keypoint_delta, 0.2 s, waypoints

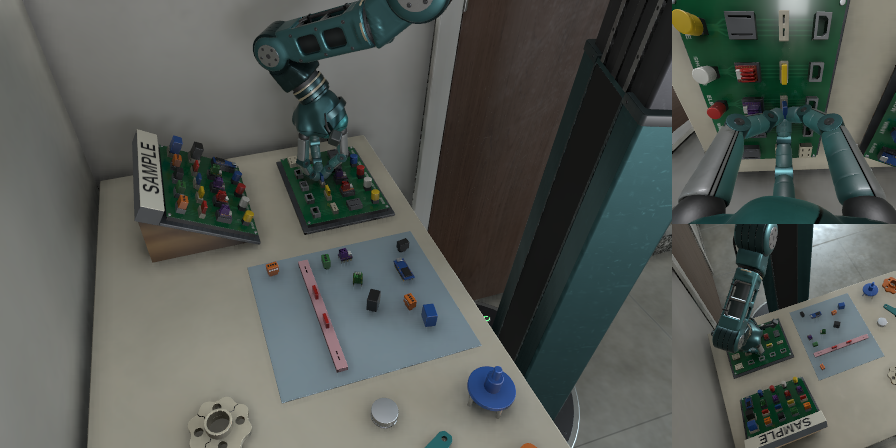R -32 572 784, -2 100 -6, -98 -1 22, 0, tips 0 -7 152, 9 5 151, -3 2 151. Base. Camera 1370, 0 67 74, 100 0 0

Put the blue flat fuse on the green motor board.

R500504498522500497480500506t500524484i469485475m518492488 B500500500
